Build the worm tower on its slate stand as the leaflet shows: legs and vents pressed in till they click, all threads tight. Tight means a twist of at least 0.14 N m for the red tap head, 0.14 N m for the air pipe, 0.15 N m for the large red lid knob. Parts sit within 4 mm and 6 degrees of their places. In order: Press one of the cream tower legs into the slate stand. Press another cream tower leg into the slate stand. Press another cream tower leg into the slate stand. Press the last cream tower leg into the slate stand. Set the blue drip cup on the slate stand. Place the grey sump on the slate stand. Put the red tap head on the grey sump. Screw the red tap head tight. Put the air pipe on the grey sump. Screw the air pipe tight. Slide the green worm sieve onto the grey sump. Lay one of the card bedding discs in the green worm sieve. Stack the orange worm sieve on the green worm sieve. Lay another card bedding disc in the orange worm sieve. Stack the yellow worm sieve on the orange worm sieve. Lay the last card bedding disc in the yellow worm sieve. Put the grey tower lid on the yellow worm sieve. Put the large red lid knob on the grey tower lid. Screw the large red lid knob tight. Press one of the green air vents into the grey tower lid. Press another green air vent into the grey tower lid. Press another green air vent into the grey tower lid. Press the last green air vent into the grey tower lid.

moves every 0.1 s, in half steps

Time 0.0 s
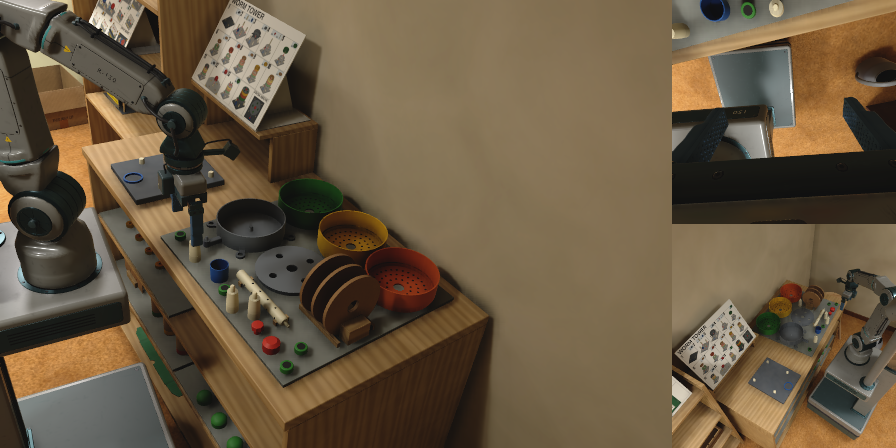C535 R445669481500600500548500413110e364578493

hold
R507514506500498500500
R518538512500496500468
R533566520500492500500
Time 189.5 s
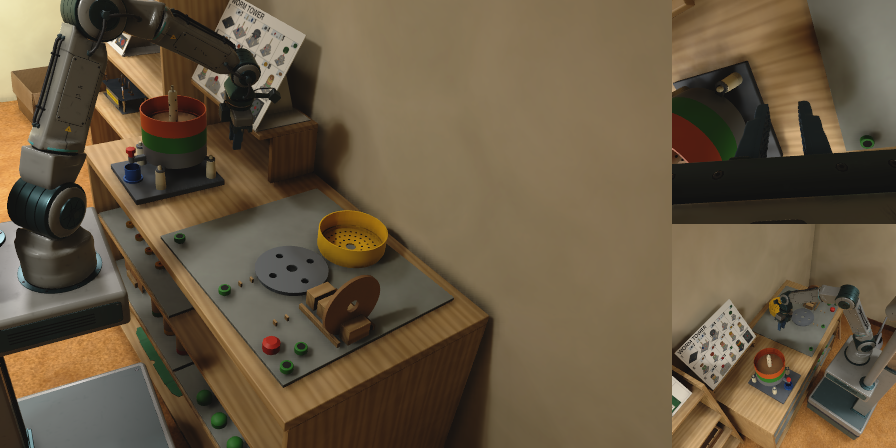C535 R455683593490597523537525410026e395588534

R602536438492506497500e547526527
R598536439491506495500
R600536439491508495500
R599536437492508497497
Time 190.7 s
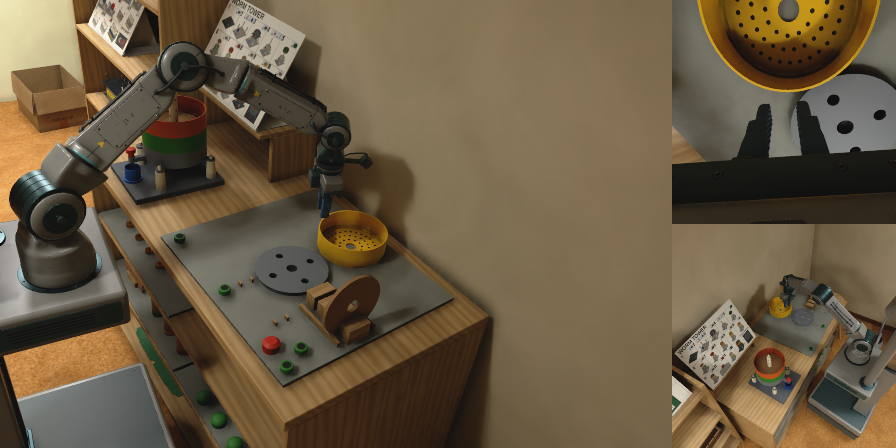C535 R515705555498600507525507403023e434615541

R597536438492508497500
R595536438492506497500
R582530448494506496500
R562522462495504498500
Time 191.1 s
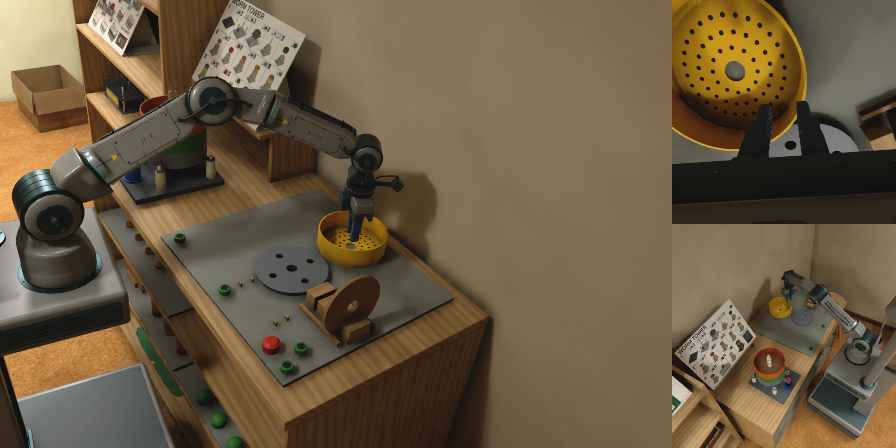C535 R534712543499600501521501402023e449630535

R534512478
R512504493
hold
hold
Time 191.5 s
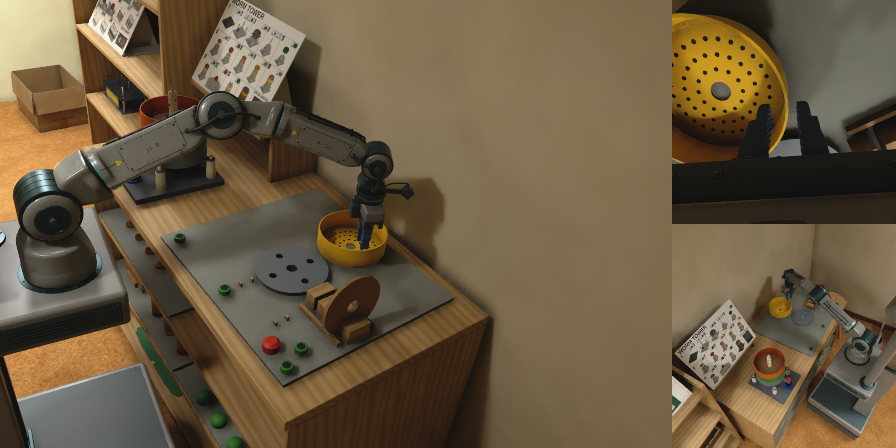C535 R538713540500600500520500402023e453634533

hold
R501528497
R500554496
R500568496
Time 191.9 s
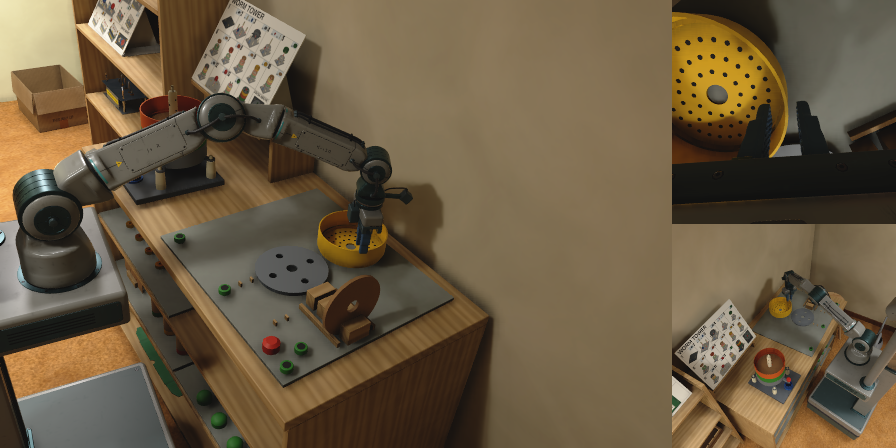C535 R538717540500600500520500402023e453636534

R499554498
R500532500e501518508
R500512500
hold
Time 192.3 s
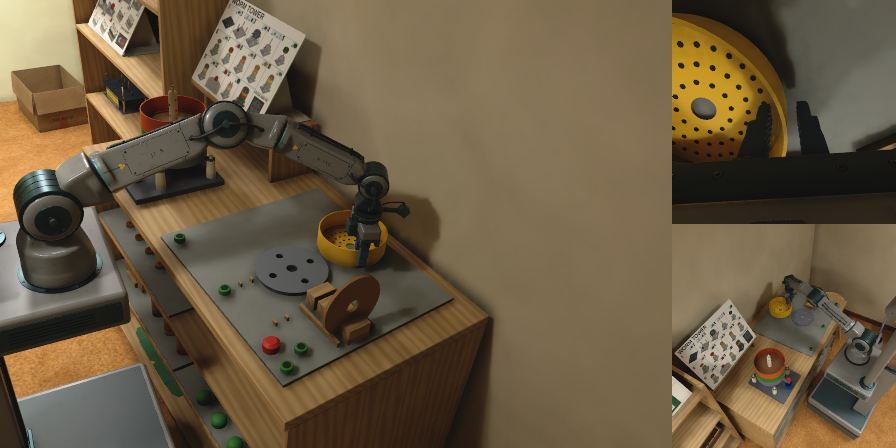C535 R538726539500600500520500402023e454640535

R500498500500500500477
R500500500
hold
hold
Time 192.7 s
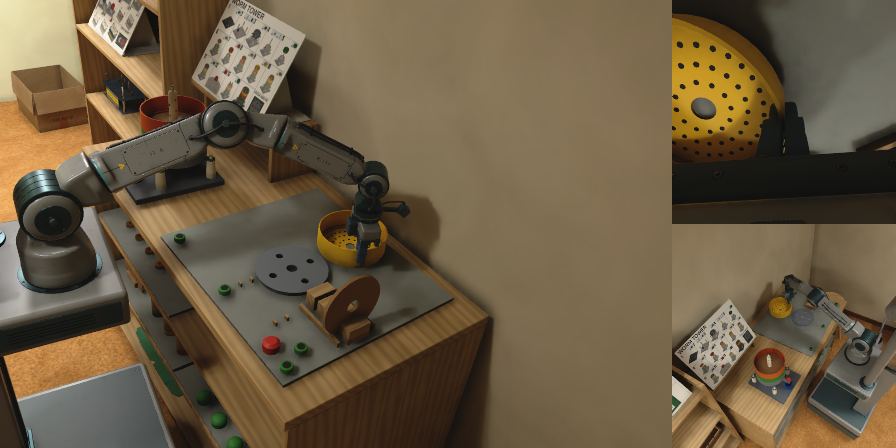C535 R538726539500600500520500402002e454640535

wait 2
R493474503
R483446510
R459426525
R434428538
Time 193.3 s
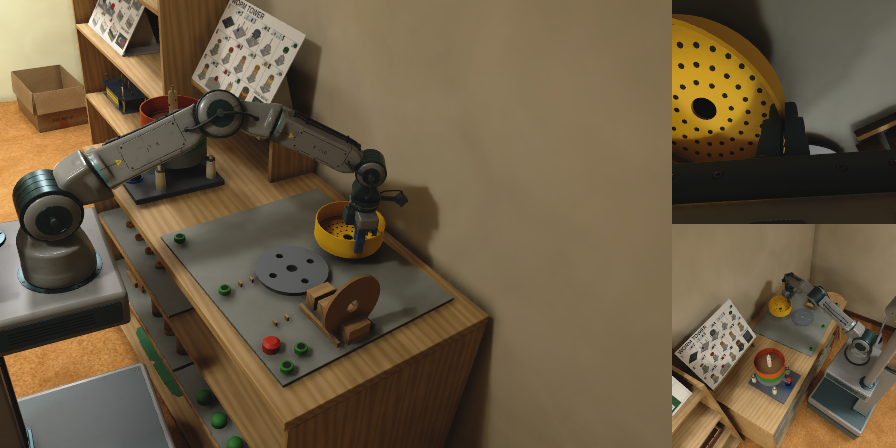C535 R534718541500600500520500402002e450632536

R417434545
R410438548
R410442548
R411442550e418434523
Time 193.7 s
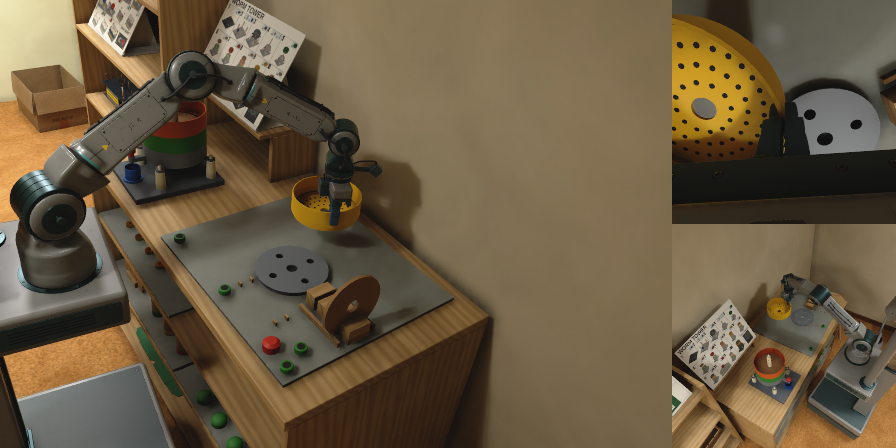C535 R517705551501600500520500402002e434616542

R411442550
R411444550
R412444548
R412442548
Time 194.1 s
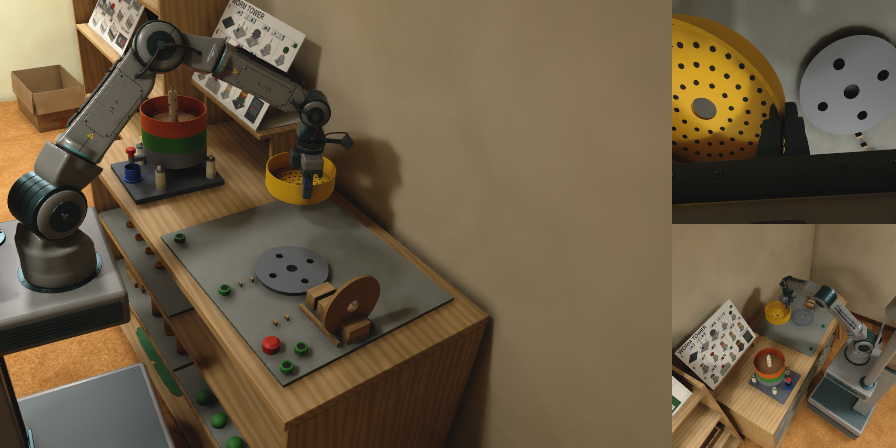C535 R499694561500600500520499402002e418604544

R411442550
R411442550
R412442548
R410442548
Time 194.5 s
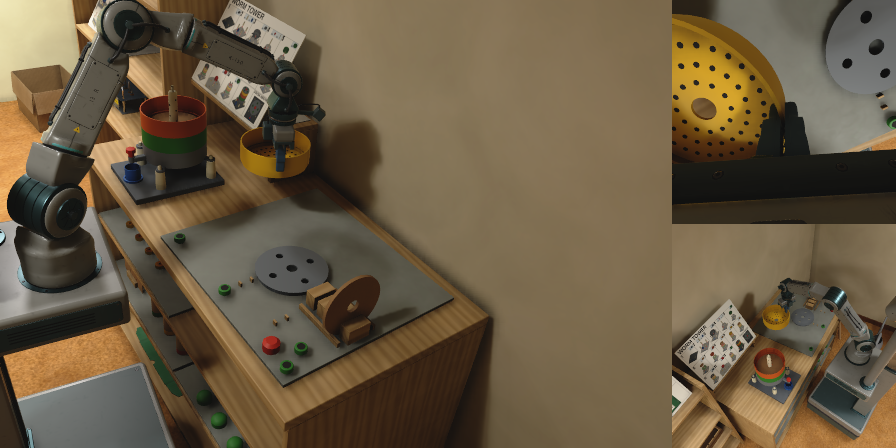C535 R483684570501600500520499402002e403595542

R410444548e432470480
R411444550
R411444550
R412442548
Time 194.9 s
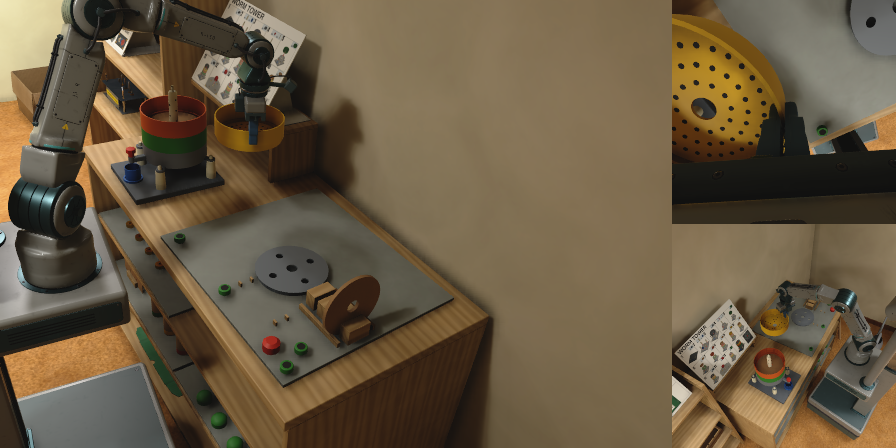C535 R463671581501600499520499402002e390589537

R412442548
R412442548
R413444549
R411444550
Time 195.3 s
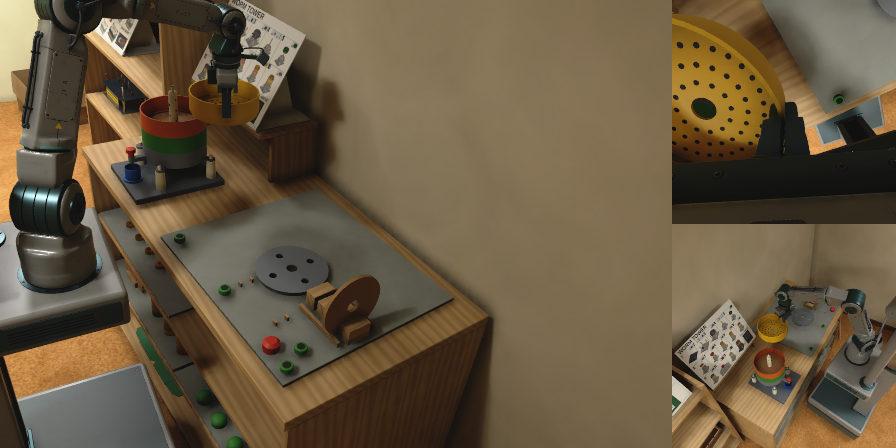C535 R445660591500600500520499402002e382585532

R411446550
R408448549
R406452550
R405460553e469500503
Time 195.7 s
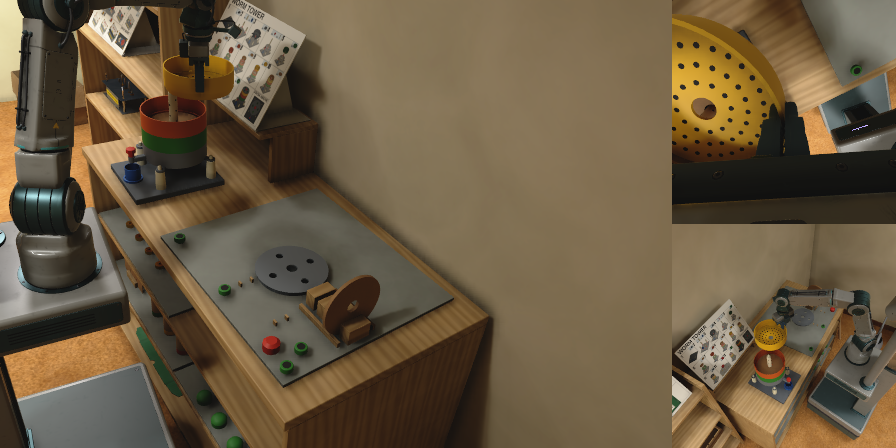C535 R427649601500600499520499402002e377584529

R405482553
R410506548
R437532535
R467544519
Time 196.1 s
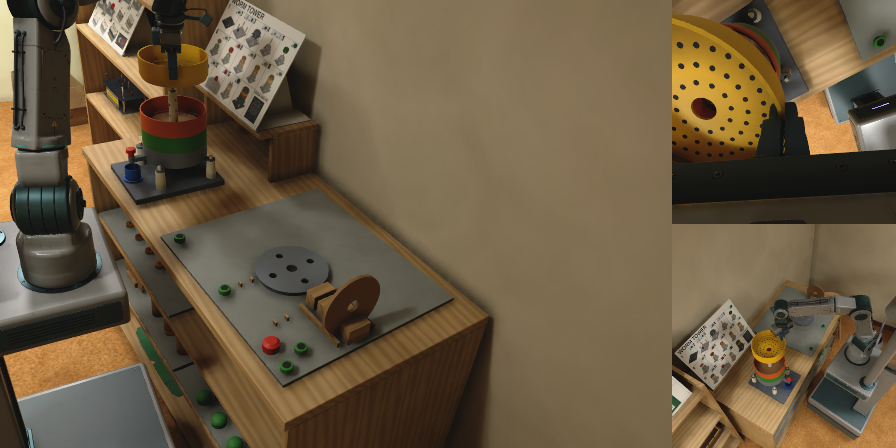C535 R410649611501600499520499402002e371585532

R489534505
R498514501
hold
hold
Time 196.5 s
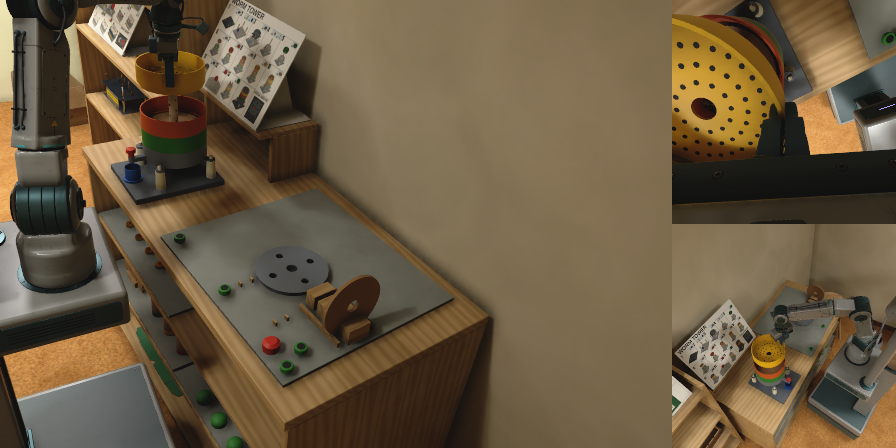C535 R408654612500600499520499402002e371585533

R500498500
R501502502502500499500
R502514504504500500500
R502526505
R502532504
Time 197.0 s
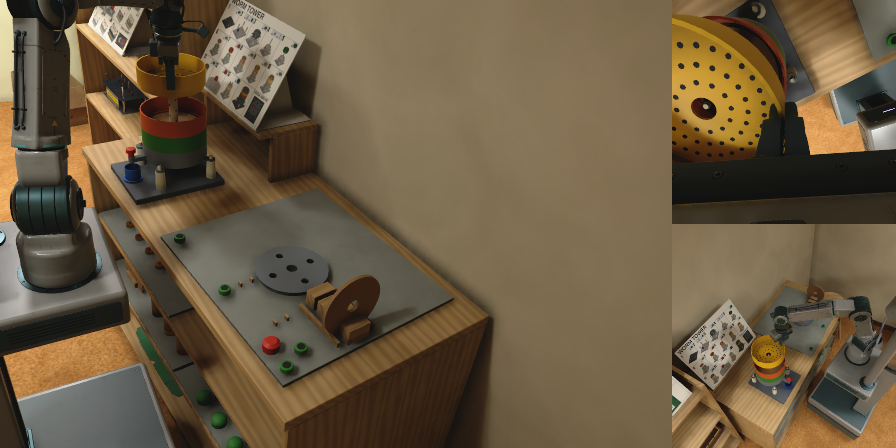C535 R409657613500600501520501402002e371585533

R500536500500500500500
R500538500497500499500
R499540498495500498500
R500542500490500498500
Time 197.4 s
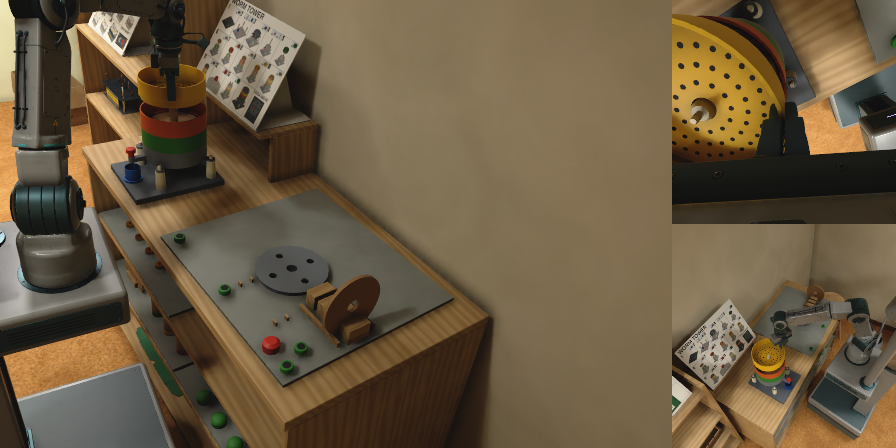C535 R408665613501600498520498402002e370587536

R500536500492500497500
R500526500
R498514501500500500500
R498506501
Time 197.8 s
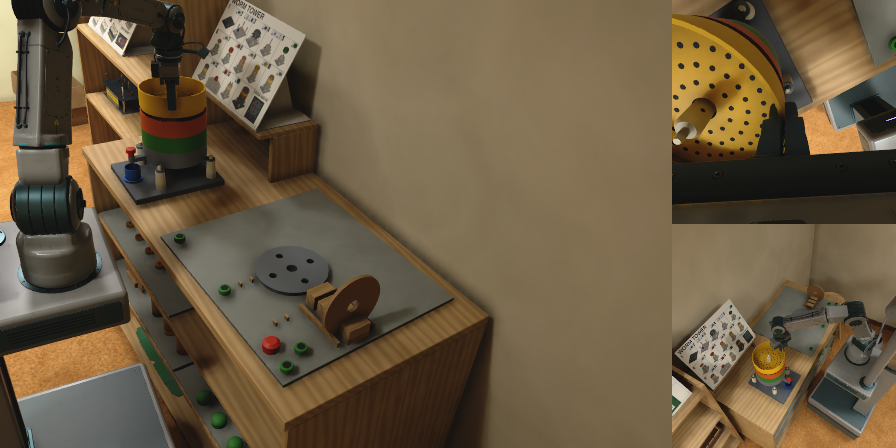C535 R408671613502600494520494402002e370589540

R500504504
R499504503503500501500
R500506500505500502500
R501510497507500501500
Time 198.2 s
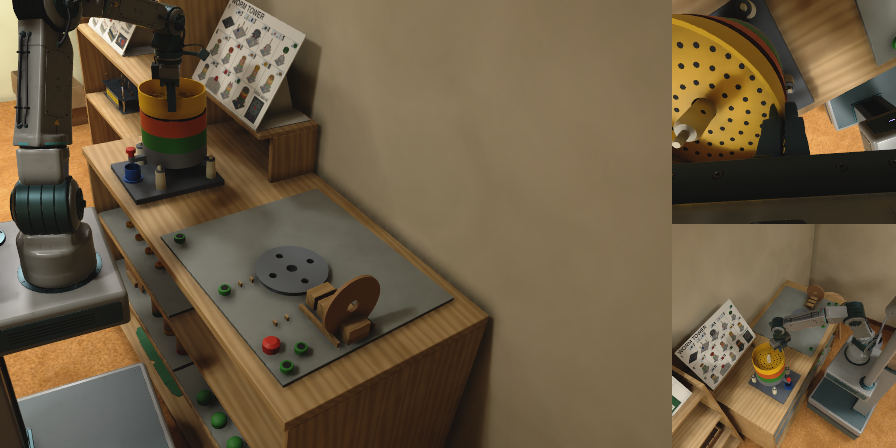C535 R408672613501600495520495402002e370589540

R501512497509500500500
R501514497509500500500e494496492
R499512498507500501500e496498495
R499510498
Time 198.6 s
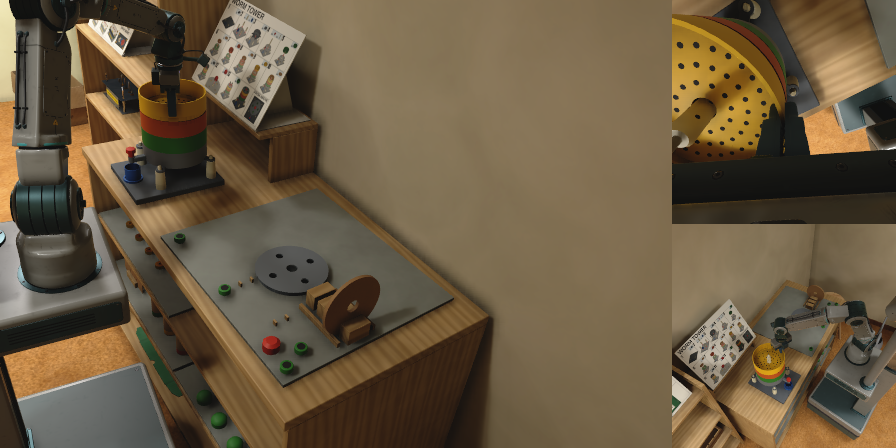C535 R408675613501600500520500402002e369588539

R501504497503500501500
R501502497
hold
hold
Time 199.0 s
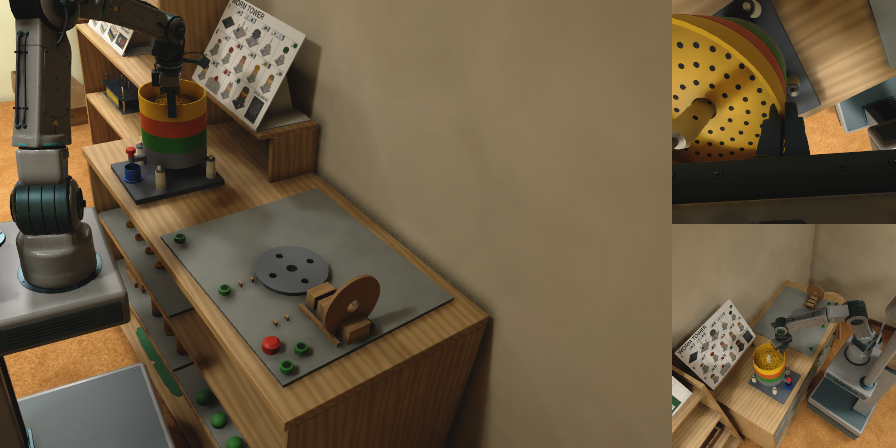C535 R408676612500600501520501402002e370588538

R500502500500500500522
R500496500
R500472500
R505442496
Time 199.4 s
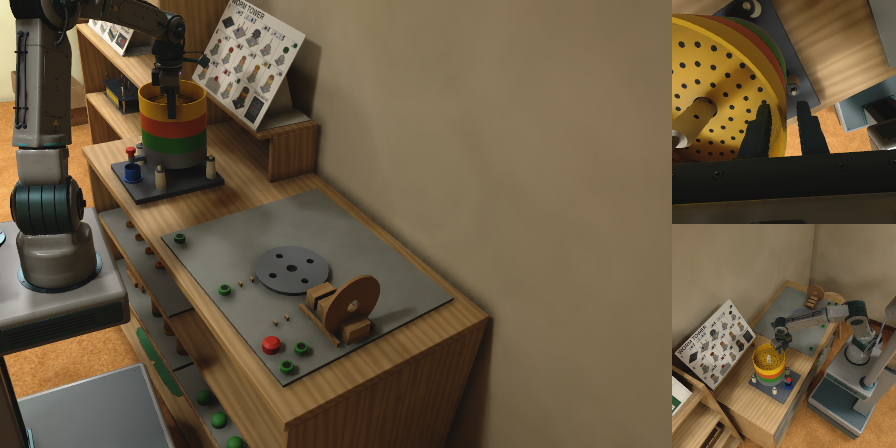C535 R408674613500600501520501402024e370588538

R521430478502498499500
R542436457500496500500
R563464435500494500500
R575494423500492500500
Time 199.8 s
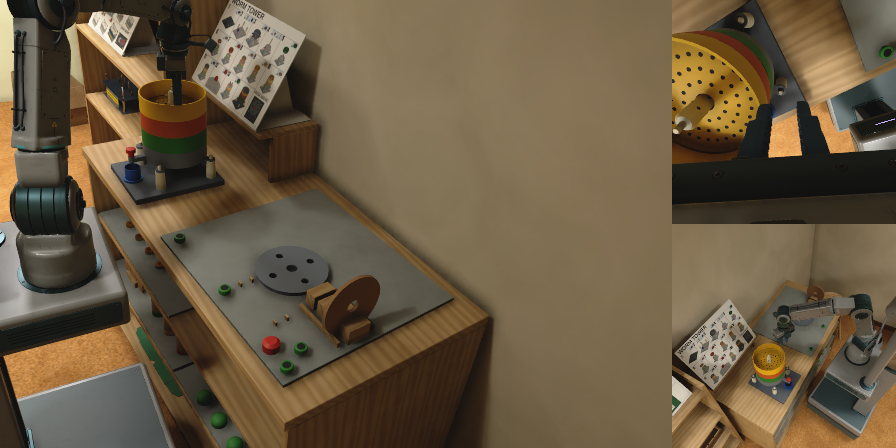C535 R416662605500600501522501402024e373584529

R579514417500492500500
R581518416500492500500
R580518419498492501500
R580520419497492499500
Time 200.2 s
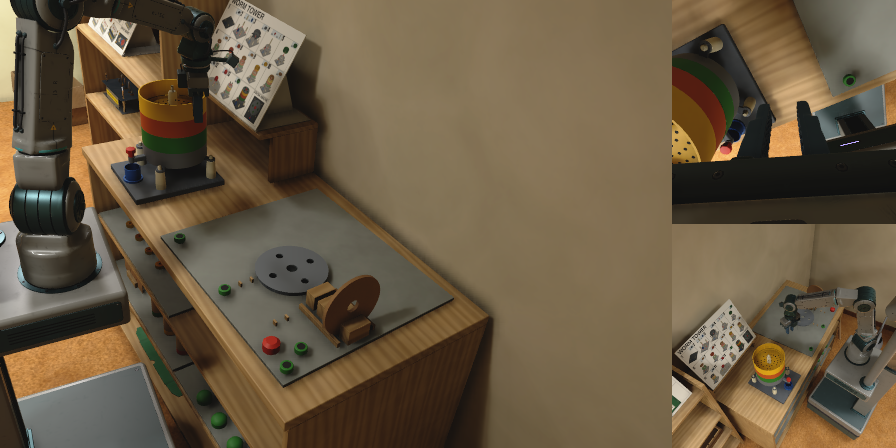C535 R432665588500600501528501404024e379581522

R580520419499492498500
R581520416500492500500e517498490
R581518416500492500500e517500499
R579520417499492498500
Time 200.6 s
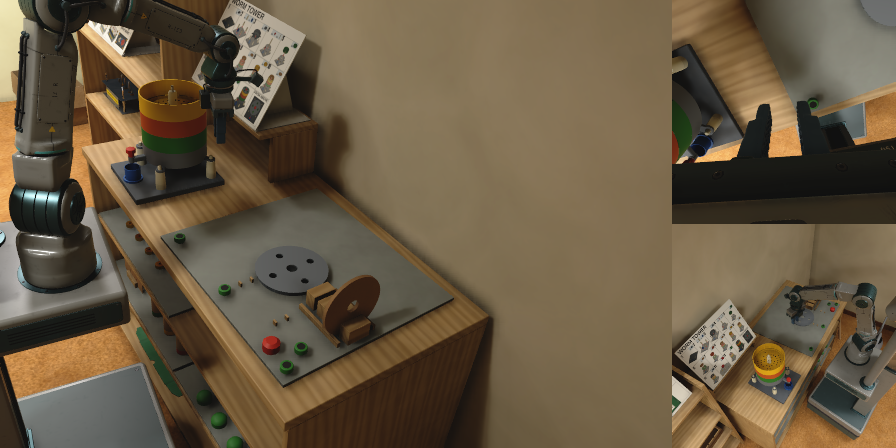C535 R446669573500600501532501405024e383581519

R579520417499492498500
R581520416500492500500
R582518418500492500500
R580518419499492498500
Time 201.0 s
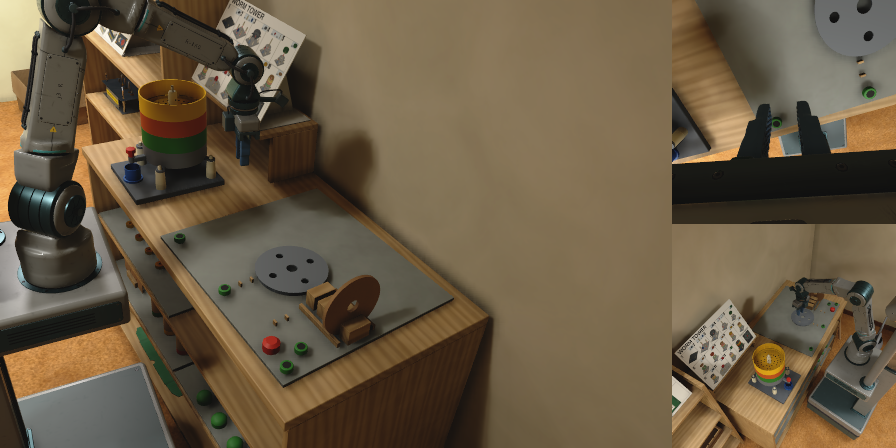C535 R464673554500600501539501408024e389582521

R579520417497492499500
R579520417497490499503
R582520418500492500500
R581518416500492500500e562526516
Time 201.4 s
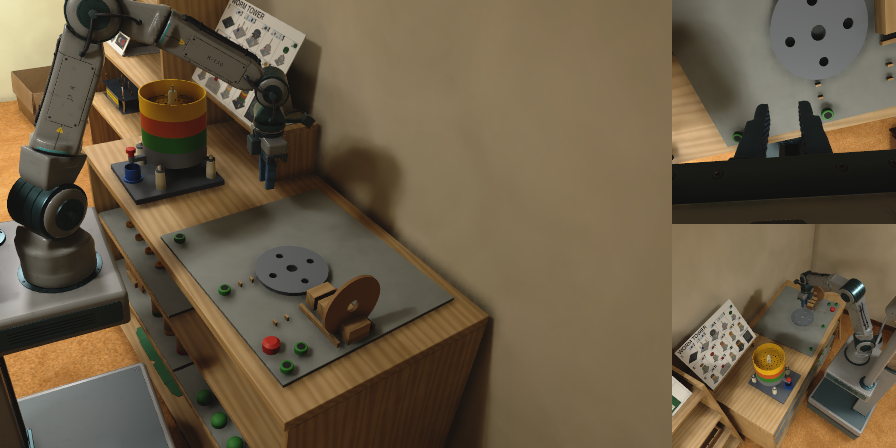C535 R480677538500600501544501410027e400585524

R581520416499492498500e566528515
R580520419499492498500e569530507
R580520419499492498500e574532498
R579520417500492500500e577536492
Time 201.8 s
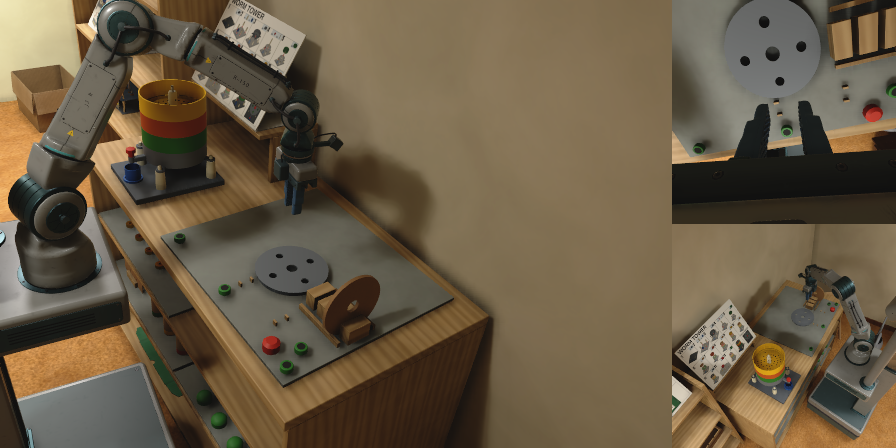C535 R494681523500600501549501413027e414592526

R580520419500492500500e579538487
R579518417500492500500e580542478
R581520416499492498500e579546472
R579520417499492498500e577550466
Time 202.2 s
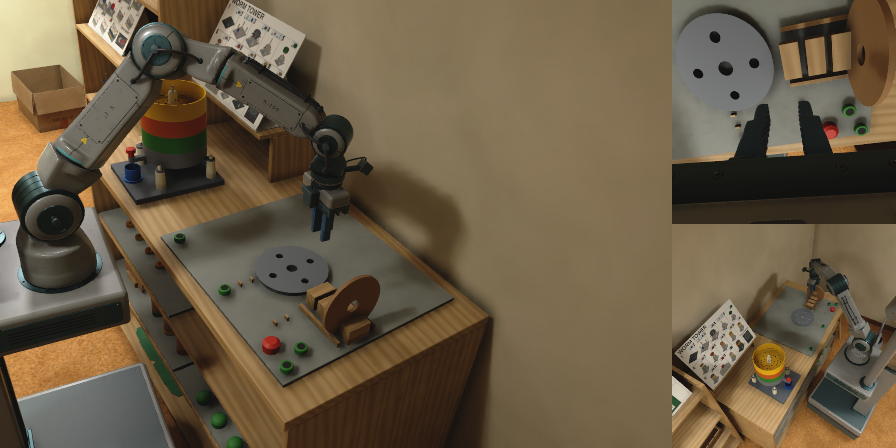C535 R512685504499600500554501416027e431600522

R579520417499492498500e576552460
R576518420499492498500e574556454
R566516432501492497500e562550457
R550512450
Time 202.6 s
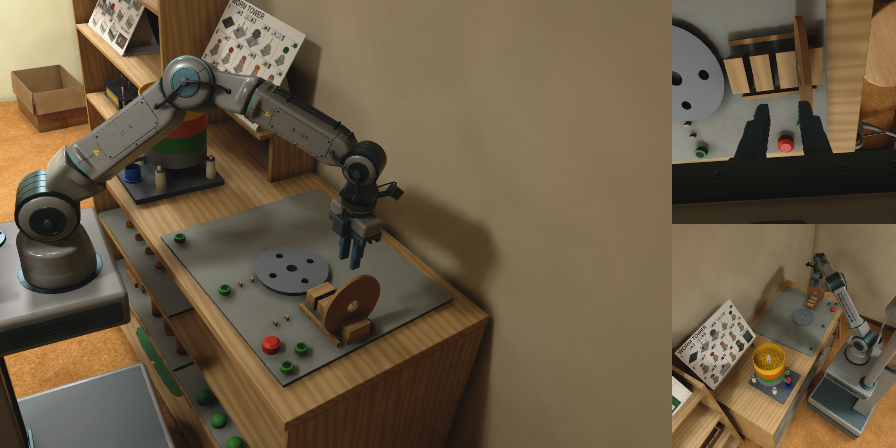C535 R528689488500600500559500419027e445611513

R527506473500498500500
hold
hold
hold
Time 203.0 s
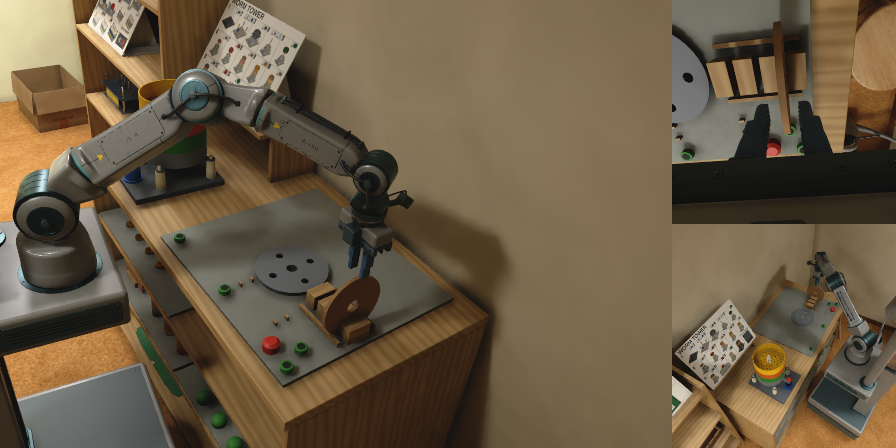C535 R531690484499600500560501420027e449615511

hold
R498518501499498498500
R496536500499496498500
R496544500
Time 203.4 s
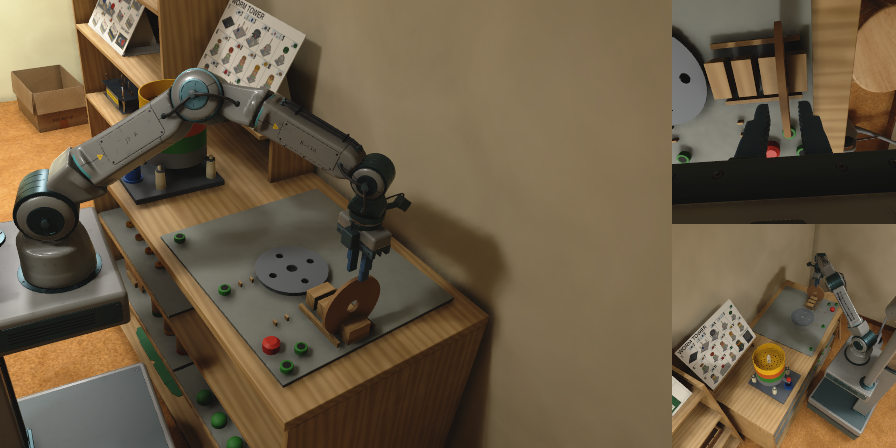C535 R531692484500600500561500421027e449615511

R498536501
R500522500
hold
hold
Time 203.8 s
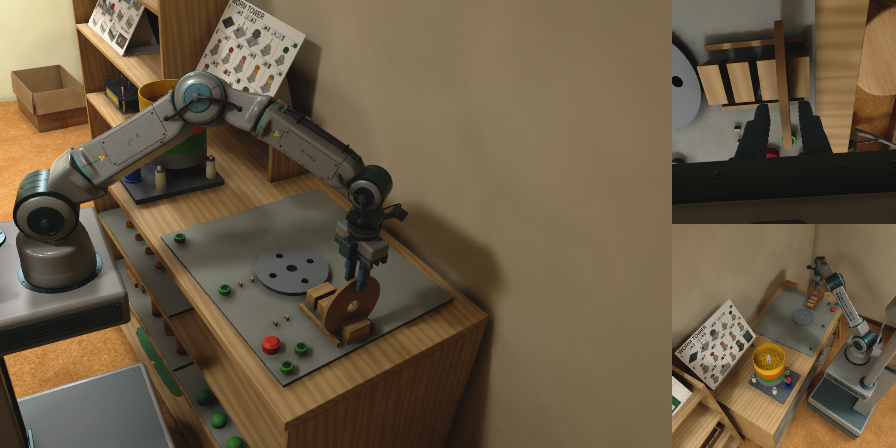C535 R530698484500600500561500421027e450616512

R500498500500500500473
hold
R500500500
hold
hold
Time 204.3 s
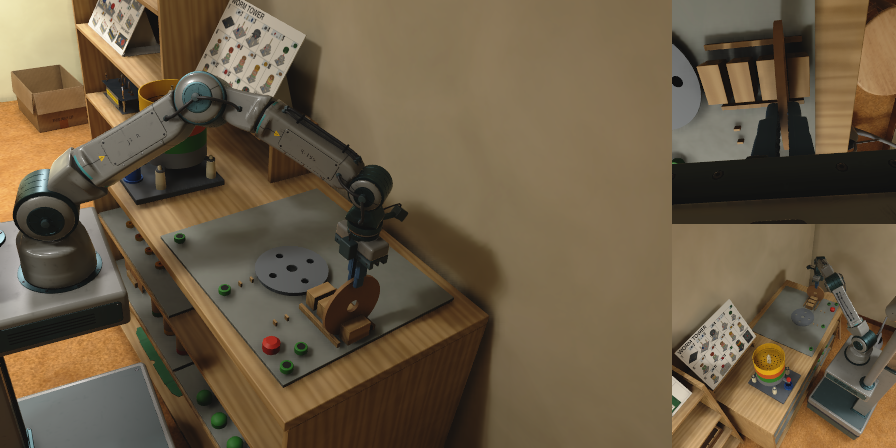C535 R530698484500600500561500421007e450616512

hold
R500468500
R496436502
R484408514503500503500
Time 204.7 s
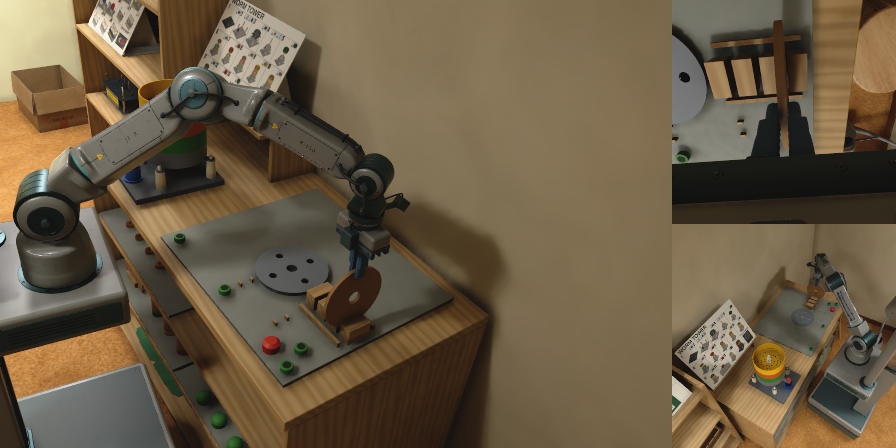C535 R530690485500600500561500421007e448614511

R469408533510500507500
R448424560516502512500
R428446580521504517500e456460515
R418464593524504520500e454460520
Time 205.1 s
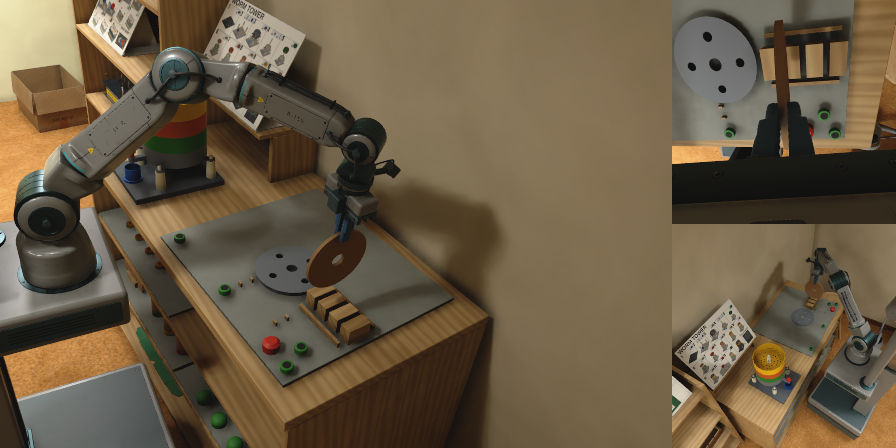C535 R519676497492599511559514421007e440605512

R416472596526502519500e453462517
R413474595527502521500
R413474595527504521500
R414474597526504519500
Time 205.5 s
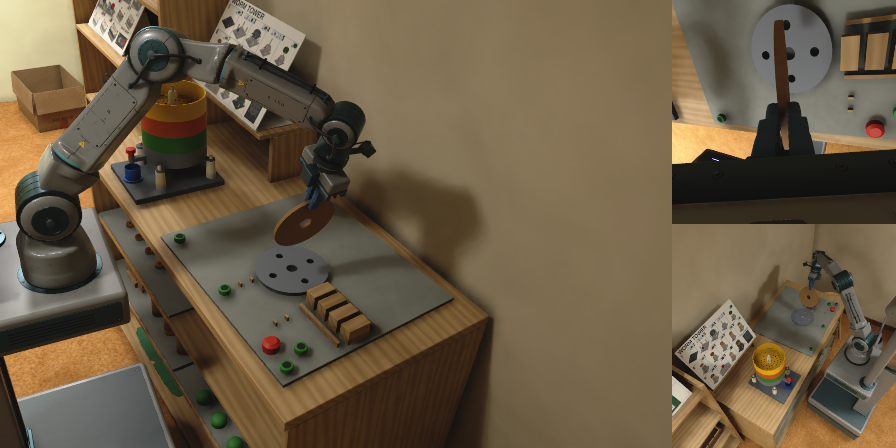C535 R502671517480593529554536424007e430598514

R414474597526502519500
R414472597526502519500
R416472596526504519500
R416472596528504518500e453474503
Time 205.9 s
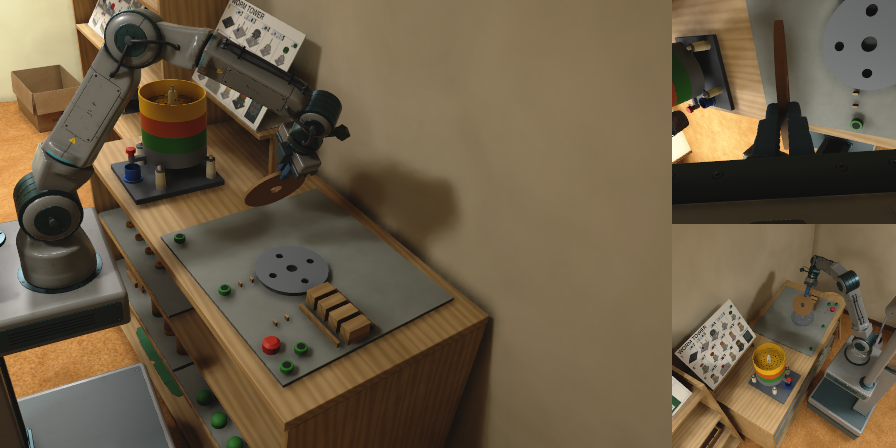C535 R485665536470584546547555431007e420591514

R416470596528502518500
R417470595526502519500
R417470594526504519500
R417470594528504518500
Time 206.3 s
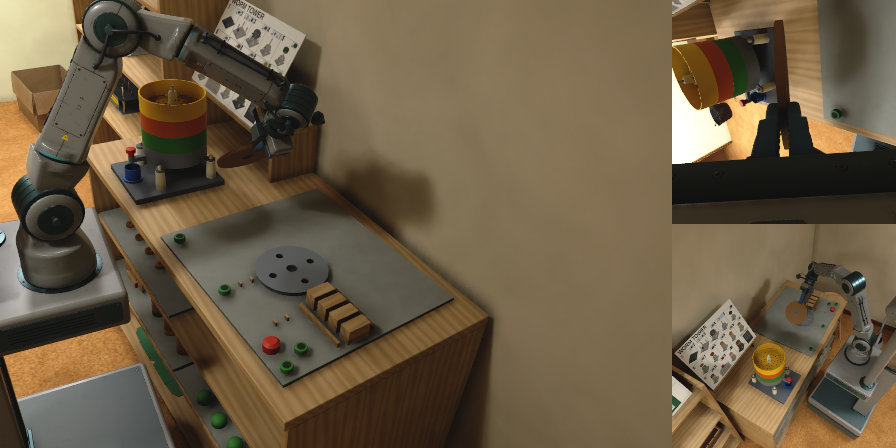C535 R468659555461570560538572442007e410586514

R415470594528504518500
R417470594528504518500
R418468593527504517500
R418468593527502517500
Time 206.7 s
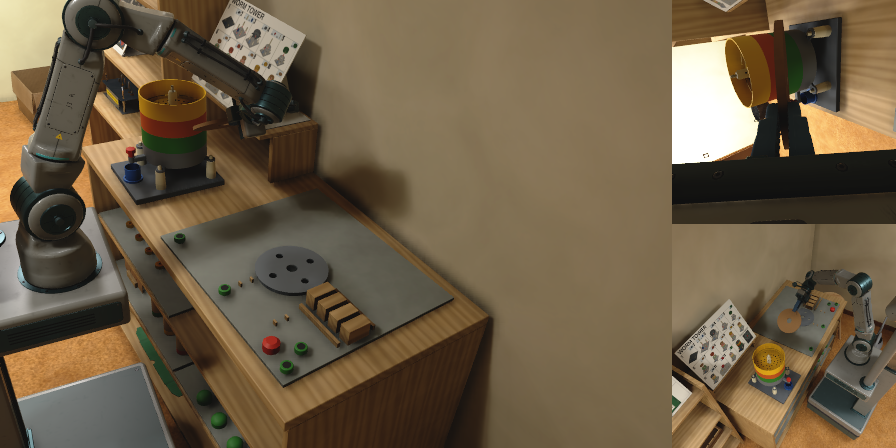C535 R451653574456552573527585456007e402583512

R418470593527502517500
R418470593527504517500
R418472591527504517500
R418476591529504516500
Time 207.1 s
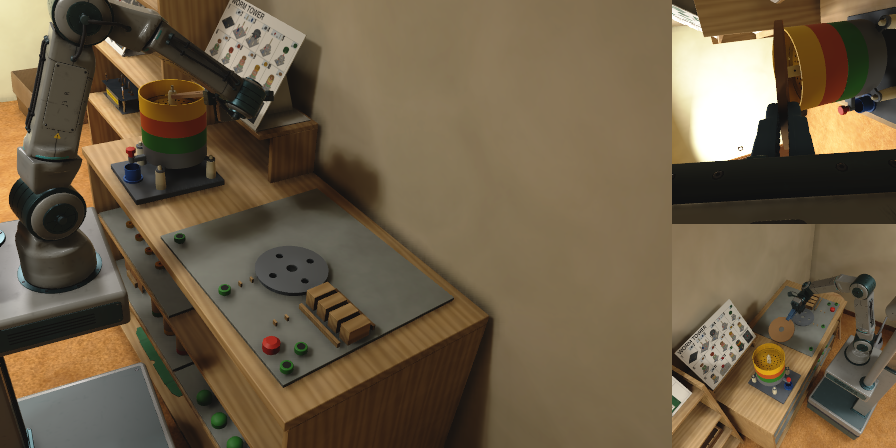C535 R437648591453535581518594470007e396581511

R418482593530504518500
R420492592527504517500
R421506589527504517500e500510544
R427532582526504515500
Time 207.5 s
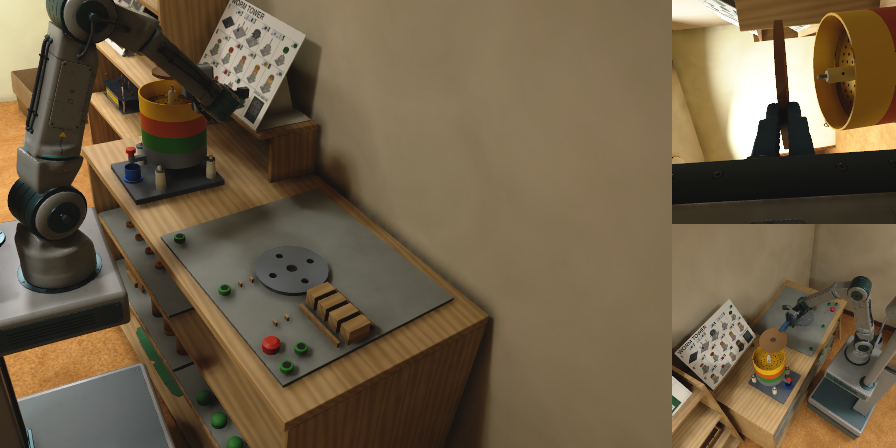C535 R419646611452510587505599491007e395582517

R437556571523504512500
R461568546514502507500
R482564523506502504500
R494540507
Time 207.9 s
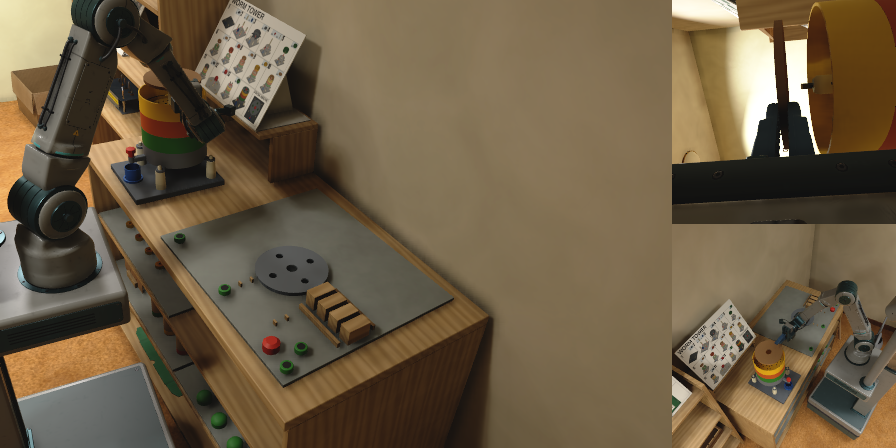C535 R412658620453501588500600500007e401588530

R498516501
hold
hold
hold
R499506503497500497500
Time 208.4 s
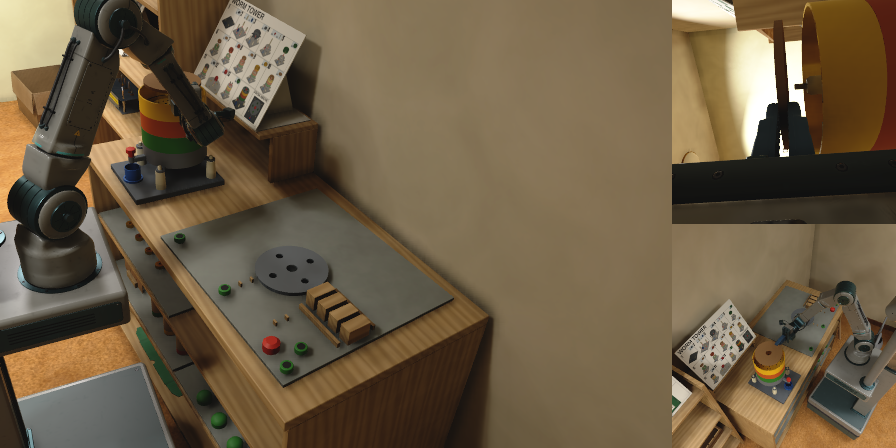C535 R411660620453501588500600499007e401589531

R497510503490500493500
R495512504480500489500
R495512504471500484500
R495512504466500482500
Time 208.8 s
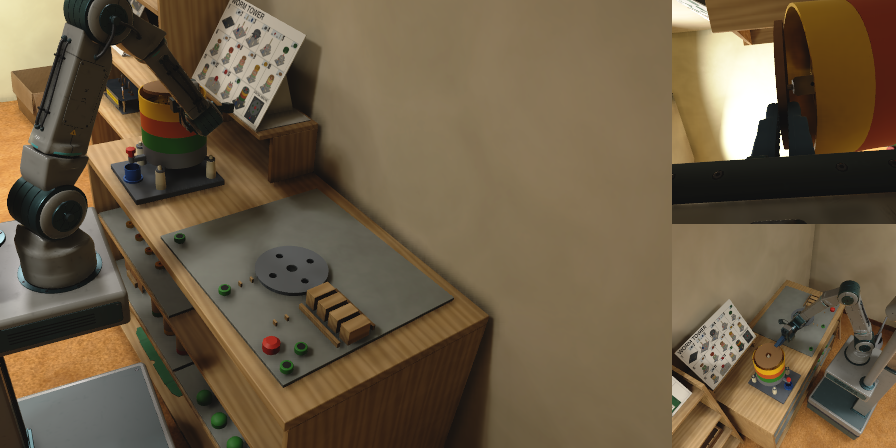C535 R410662621454515587507599487007e398586528

R497512503465500480510
R497510503465500480504
R499508503465500480514
R499506503466500482500
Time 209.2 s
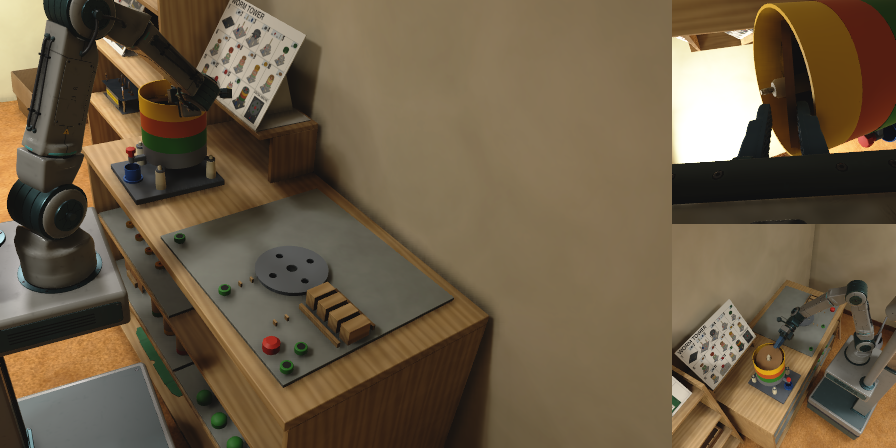C535 R410664622457541580520591464023e392583523

R501506502466500482503
R500506500465500480500
R501508497465500480500
R501508497465500480500
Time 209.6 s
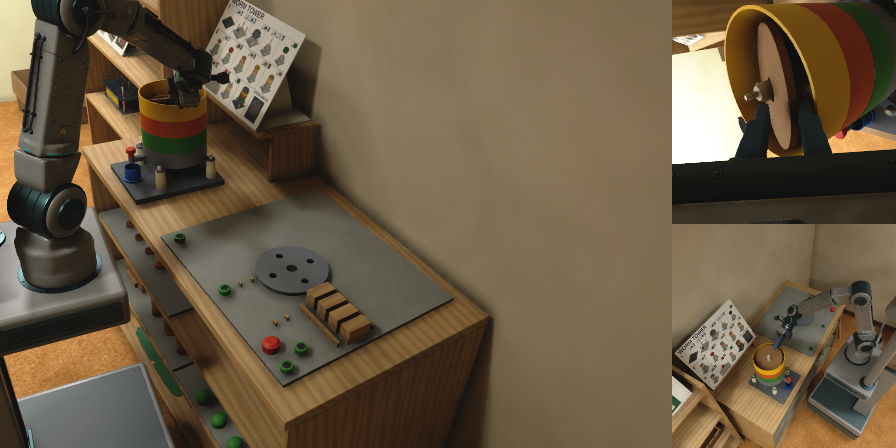C535 R410666621465567566532574441026e388582521

R502510499466500482500
R500510500466500482500
R500510500465502480503
R501508497465502480500
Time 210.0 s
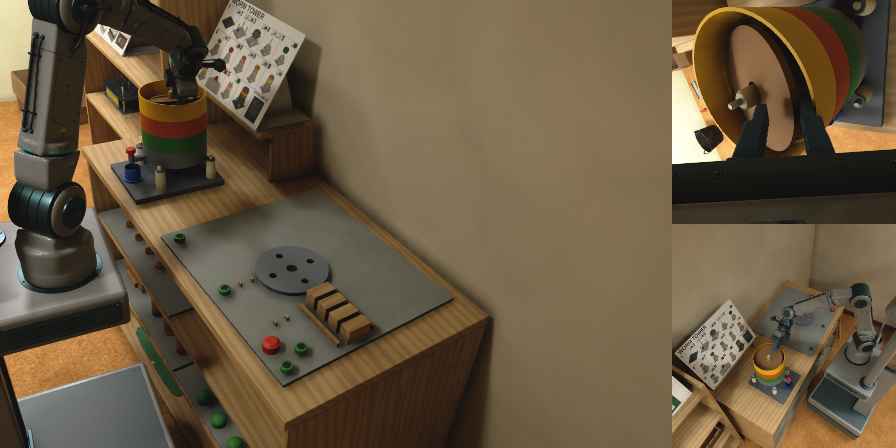C535 R410668621475585547540553425029e385582523

R502508495469500483500
R504502494475500487500
R504492494483500492500
R502482495
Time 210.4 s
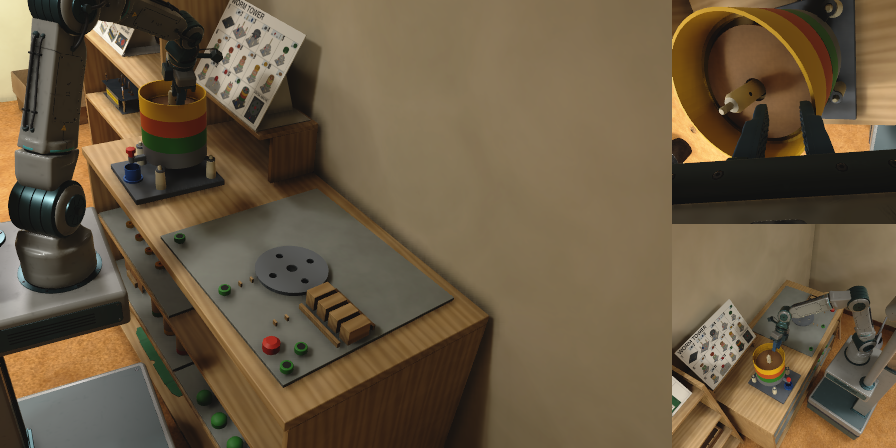C535 R411667620482593533544538418029e383583527

R503478497
R499484498500500500500
R500492500
hold
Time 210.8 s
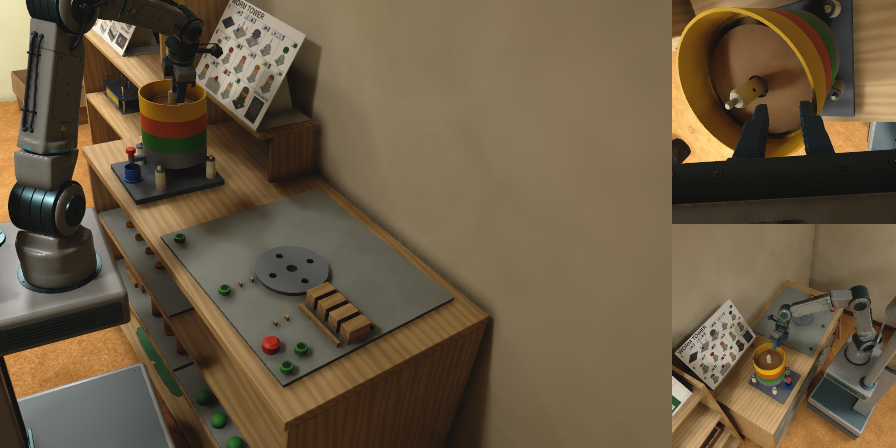C535 R411664620482593533544538418029e383583526

hold
hold
R503474497500502500500
R510452489498504501500
R535470461492514506500
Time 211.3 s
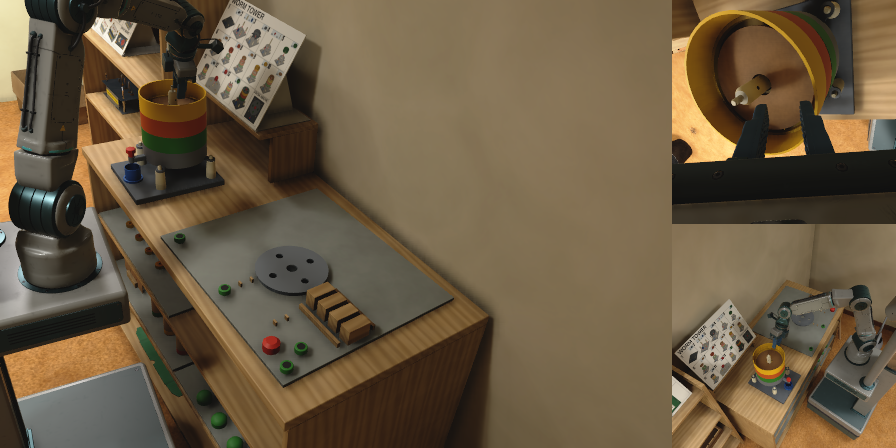C535 R412660619483593533542537418029e383582524

R559512435485524511504
R573544422485530515500
R575552421485530515516e516502502
R573556422485530515500e517506510
